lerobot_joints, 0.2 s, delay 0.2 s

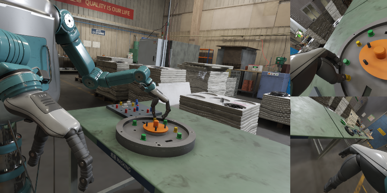R joints 19 11 -11 121 6 -96 15, 471 -208 137, 0 0 -100, 100 0 0, 96, tips 15 -12 123, 21 106 124, 4 106 125. L joints 13 32 0 99 15 -74 31, 490 422 61, 0 -1 -100, -90 -43 0, 28, tips 13 -24 124, 24 -67 126, 6 -67 125. Torso joints 352. Base. Camera 694 -434 342, -31 93 -21, 94 34 9
{"right_j1.pos": 19.2, "right_j2.pos": 11.2, "right_j3.pos": -11.4, "right_j4.pos": 120.5, "right_j5.pos": 5.6, "right_j6.pos": -95.5, "right_j7.pos": 15.5, "right_grip.pos": 100, "right_thumb_x.pos": 15.0, "right_thumb_y.pos": -12.0, "right_thumb_z.pos": 123.1, "right_index_x.pos": 21.2, "right_index_y.pos": 105.6, "right_index_z.pos": 124.3, "right_middle_x.pos": 4.0, "right_middle_y.pos": 106.3, "right_middle_z.pos": 125.3, "left_j1.pos": 13.2, "left_j2.pos": 32.4, "left_j3.pos": 0.0, "left_j4.pos": 99.1, "left_j5.pos": 15.1, "left_j6.pos": -73.6, "left_j7.pos": 30.9, "left_grip.pos": 29, "left_thumb_x.pos": 13.4, "left_thumb_y.pos": -24.2, "left_thumb_z.pos": 124.4, "left_index_x.pos": 23.7, "left_index_y.pos": -66.9, "left_index_z.pos": 125.6, "left_middle_x.pos": 6.1, "left_middle_y.pos": -67.0, "left_middle_z.pos": 125.4, "t1.pos": 352.1, "forward.pos": 0.0, "left.pos": 0.0, "turn_left.pos": 0.0}

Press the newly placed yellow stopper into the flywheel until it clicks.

{"right_j1.pos": 19.5, "right_j2.pos": 11.2, "right_j3.pos": -11.5, "right_j4.pos": 120.6, "right_j5.pos": 5.7, "right_j6.pos": -95.9, "right_j7.pos": 15.5, "right_grip.pos": 100, "right_thumb_x.pos": 15.0, "right_thumb_y.pos": -12.0, "right_thumb_z.pos": 123.1, "right_index_x.pos": 21.2, "right_index_y.pos": 105.6, "right_index_z.pos": 124.3, "right_middle_x.pos": 4.0, "right_middle_y.pos": 106.3, "right_middle_z.pos": 125.3, "left_j1.pos": 12.3, "left_j2.pos": 32.4, "left_j3.pos": 0.1, "left_j4.pos": 100.5, "left_j5.pos": 14.5, "left_j6.pos": -74.1, "left_j7.pos": 31.3, "left_grip.pos": 22, "left_thumb_x.pos": 17.6, "left_thumb_y.pos": -30.8, "left_thumb_z.pos": 124.3, "left_index_x.pos": 23.7, "left_index_y.pos": -67.2, "left_index_z.pos": 125.6, "left_middle_x.pos": 6.1, "left_middle_y.pos": -67.5, "left_middle_z.pos": 125.3, "t1.pos": 351.0, "forward.pos": -0.1, "left.pos": 0.0, "turn_left.pos": 0.0}
